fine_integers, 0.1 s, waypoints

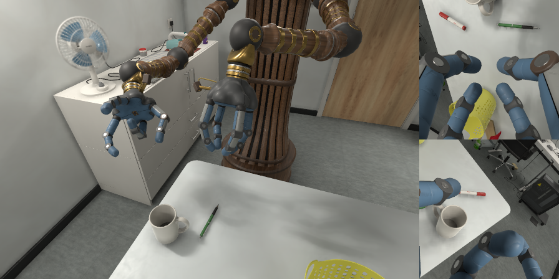R 1060 -186 291, 76 53 -37, 48 -85 -22, 105, tips 0 -62 179, 140 0 160, 0 62 179, 26 0 114. L 982 32 280, 50 -5 -87, -68 -64 -35, 36, tips 0 28 179, 28 0 179, 0 -28 179, -28 0 179. Camera 1411 181 647, -73 -32 -60, -37 93 -4
106010,-18552,29065,-22390,-4200,-14083,10465,0,-6183,17861,14043,2,16032,0,6242,17916,2587,1,11358,98161,3191,27968,-25972,12371,-7280,3629,0,2796,17902,2794,1,17897,1,-2793,17894,-2792,-2,17893

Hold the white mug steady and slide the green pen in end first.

106006,-18546,23214,-22469,-4131,-14077,10512,0,-6186,17858,14007,2,16003,1,6206,17911,2603,1,11373,98144,3191,22099,-25971,12377,-7286,3577,0,2746,17838,2808,1,17865,1,-2808,17862,-2806,-2,17860
